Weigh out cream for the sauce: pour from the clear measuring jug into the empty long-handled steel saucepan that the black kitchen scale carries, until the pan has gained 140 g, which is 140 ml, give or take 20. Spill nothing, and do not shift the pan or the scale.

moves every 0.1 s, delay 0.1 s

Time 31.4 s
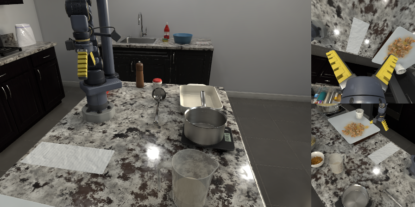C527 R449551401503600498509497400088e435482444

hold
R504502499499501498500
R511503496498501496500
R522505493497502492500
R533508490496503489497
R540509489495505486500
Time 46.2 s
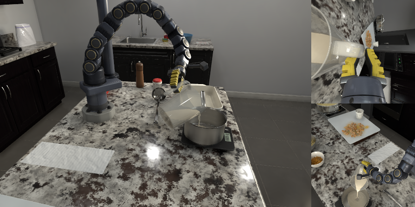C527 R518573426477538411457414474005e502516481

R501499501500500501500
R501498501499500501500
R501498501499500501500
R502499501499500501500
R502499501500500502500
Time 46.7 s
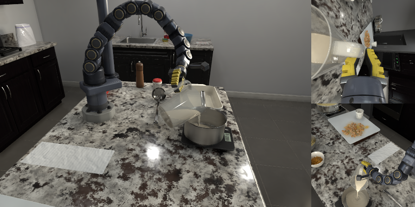C527 R518573427476537410459412475005e503517481

R501499501500500502500
R501499501499500501500
R502499501499500501500
R502498501499500502500
R502499501
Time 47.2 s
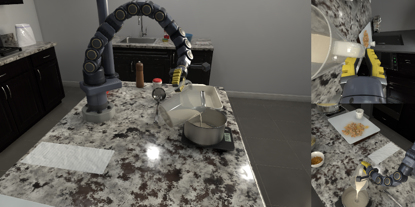C527 R519573427475535410462411476005e504518482

R502499500499500501500
R501499500
hold
hold
hold
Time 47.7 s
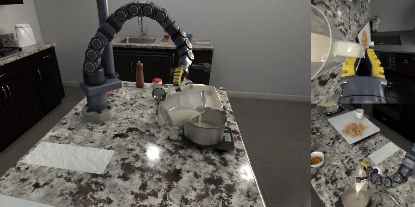C527 R520572427474533409464410477005e504519483

hold
hold
R501499500500500501500
R502499501
R502499501500500501500
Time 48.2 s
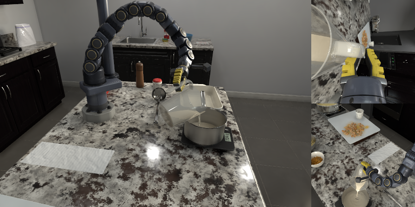C527 R520572427474533409464409477005e505519483

R501499501500500501500
hold
R501499500
hold
hold
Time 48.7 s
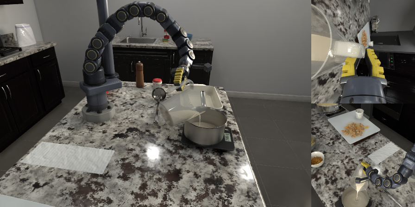C527 R521572427473533409465409477005e505519483

hold
R499500500
R497501499501500498500
R495502498502500496500
R493503497504500492500
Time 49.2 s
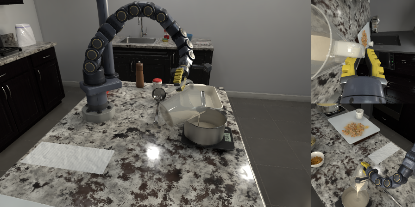C527 R520572427474534410464409477005e505519483

R490504495505500489500
R487505494506500486500
R486507494507500484500
R486508494508500484500
R487507494508500484500
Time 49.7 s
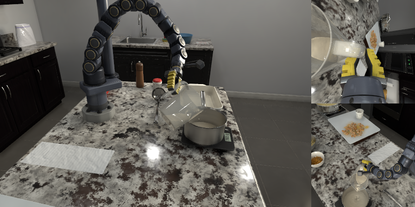C527 R515575425483547413446422469005e497513477

R489506495507501486500
R492505497506501488500e487492496
R495502498504500491500
R495501498503500494500
hold
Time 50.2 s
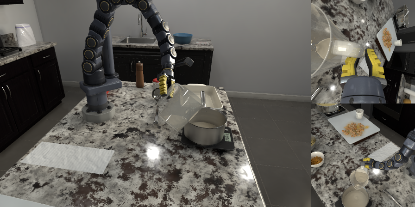C527 R509578422496559419429441461005e488508473

hold
R500499500500500499500
hold
hold
hold
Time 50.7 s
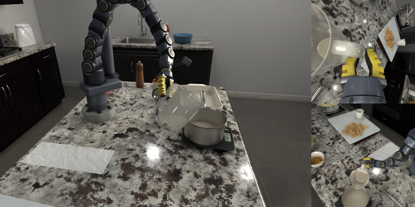C527 R509578422497561420427444460005e487507472

R501494498500500498500
R500489494501500497500
R498486487502500494500
R495486482504500490500
R494490478506501487500
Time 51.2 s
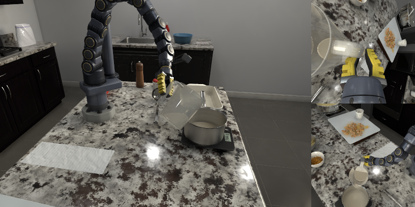C527 R508575419500562421425448459005e483504470

R493495476507503485500
R493499476507504484500
R493501476506505484500
R493504476506505483500
R494507477506505483500
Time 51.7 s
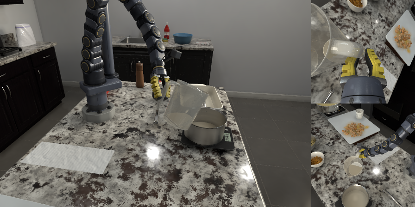C527 R505572406514568428412475460005e473500459

R495509476506506484500
R496511475505508484500
R497512473504509485500
R498515470504510486500
R500519464502512489500e498522464
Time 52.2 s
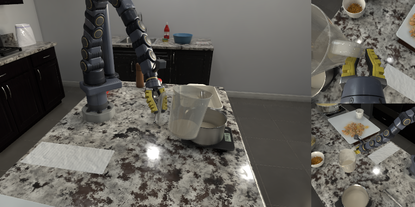C527 R502578392525569432405506471006e469505446

R500523459500514493500
R501530462500513497500
R502535466500512499500
R503540473499509499500
R503544481499506499500
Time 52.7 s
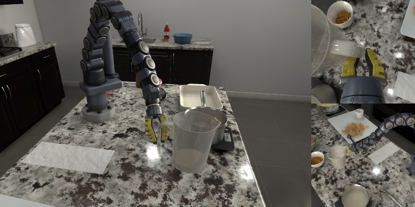C527 R502593372516568428402517494006e474520428

R502541487
R501536493500501500500
R502527495
R501522498
R501516500
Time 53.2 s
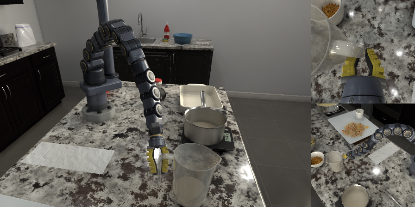C527 R503613364511568427401517500006e480539421

R501513500
R500509500
R500507501
hold
hold
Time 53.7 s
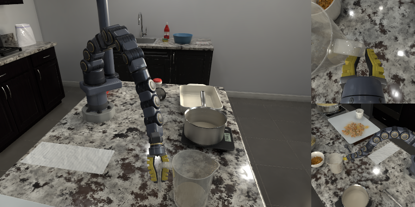C527 R503620364511568427401517500005e481545420

hold
R501502500500500500524
hold
hold
hold
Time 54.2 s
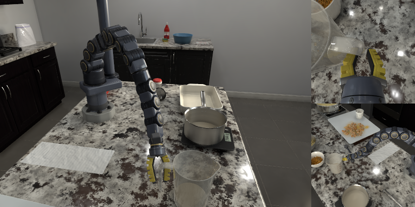C527 R503621364511568427401517500030e481546420

R499499501
R499495505
R498489511
R496481519
R496474525
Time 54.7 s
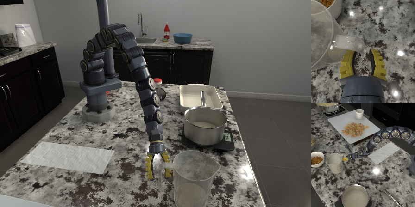C527 R503618367511567427401517500032e480543421

R497468528
R496464526500500501540
R497462521500500501540
R498462514500500500540
R498472508501500500527
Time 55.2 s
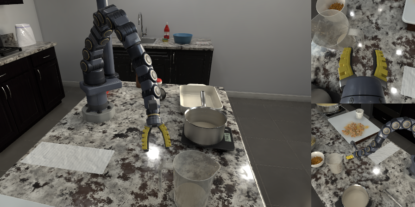C527 R501600380512567427401517500061e474525430

R499481503
R500490501
hold
hold
hold
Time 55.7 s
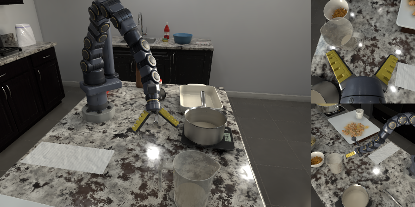C527 R500591382512568427401517500088e471518434

hold
hold
hold
hold
hold
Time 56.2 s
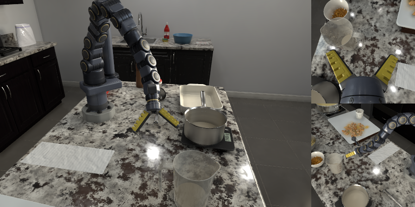C527 R500591382512568427401517500088e471518434

hold
hold
hold
hold
hold
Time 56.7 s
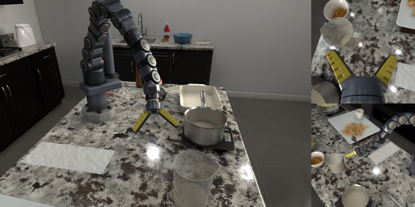C527 R500591382512568427401517500088e471518434

hold
hold
hold
hold
hold
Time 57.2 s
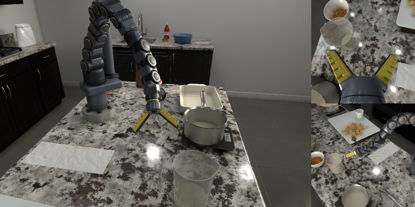C527 R500591382512568427401517500088e471518434

done
